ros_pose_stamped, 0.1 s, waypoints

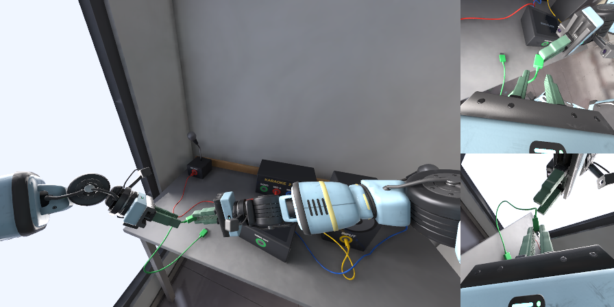R 508 96 977, 14 94 -31, 35 25 91, 11. L 487 160 990, 13 -75 -65, -77 -49 41, 32. Base. Camera 194 0 1364, 88 0 -48, 0 -100 0
right_pose: {position: {x: 0.5085, y: 0.0963, z: 0.9768}, orientation: {x: -0.185, y: -0.788, z: -0.586, w: 0.046}}
right_gripper: {position: 0.0109}
left_pose: {position: {x: 0.4873, y: 0.1598, z: 0.9896}, orientation: {x: 0.833, y: -0.364, z: 0.230, w: 0.347}}
left_gripper: {position: 0.0316}
base: {forward: 0.0000, left: 0.0000, turn_left: 0.000}

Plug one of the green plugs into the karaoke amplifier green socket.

right_pose: {position: {x: 0.5080, y: 0.0958, z: 0.9774}, orientation: {x: -0.184, y: -0.788, z: -0.586, w: 0.046}}
right_gripper: {position: 0.0005}
left_pose: {position: {x: 0.4932, y: 0.1471, z: 0.9817}, orientation: {x: 0.847, y: -0.398, z: 0.155, w: 0.317}}
base: {forward: 0.0000, left: 0.0001, turn_left: 0.000}
